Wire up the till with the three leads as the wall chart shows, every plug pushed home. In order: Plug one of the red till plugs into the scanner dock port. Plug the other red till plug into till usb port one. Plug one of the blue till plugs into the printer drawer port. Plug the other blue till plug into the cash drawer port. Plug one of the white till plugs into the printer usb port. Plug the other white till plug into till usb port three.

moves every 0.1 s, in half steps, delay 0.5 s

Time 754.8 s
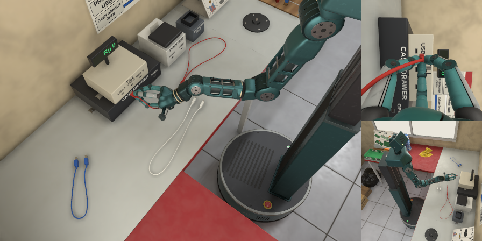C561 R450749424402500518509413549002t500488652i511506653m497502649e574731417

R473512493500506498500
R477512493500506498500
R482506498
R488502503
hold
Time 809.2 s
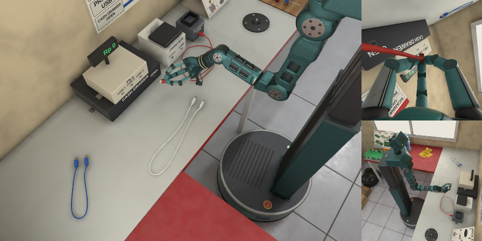C561 R478751444408516465509420441002t500487652i511506652m497501650e589733419

R471490473464516504500
R471490473464516502500
R471492475464514502500
R473496477464514502500
R475500477464514500500
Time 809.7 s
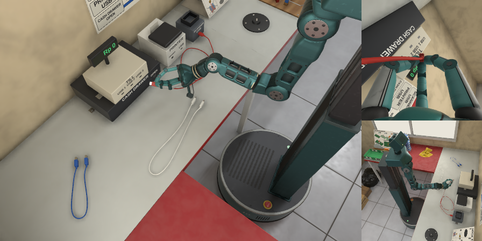C561 R469747436403500476508405468002t500487652i511506652m497501650e587733418

R475502477466514500500
R475504479466514500500
R476506481464514498500
R476510483463514496500
R476514485465514496500
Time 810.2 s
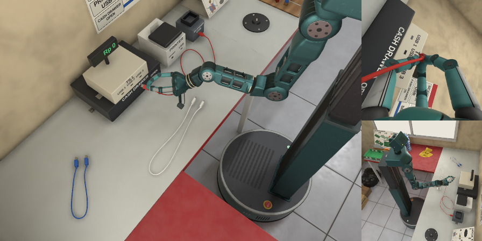C561 R462744430401492491508400500002t500487652i510506652m497501650e585733418

R474520487465516494500
R473524491467516494500
R472522499477512495500
R474520505487506495500
R483512506
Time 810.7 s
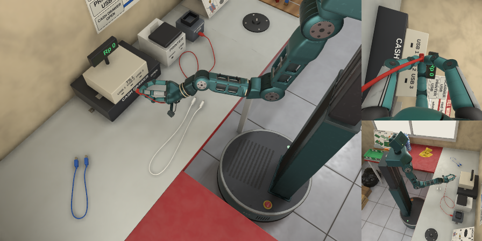C561 R455746426401493507509405530002t500487652i510506652m497501650e580732417

hold
R500500500500500500500
hold
hold
R494500497500502498500
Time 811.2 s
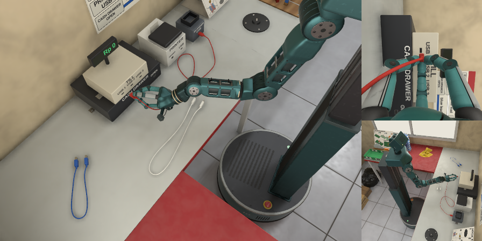C561 R448752425402500519509413549002t500487652i510506652m497501650e573731417

R485500492500504498500
R481500488502506498500
R483500490502506498500
R485498496
R490498503
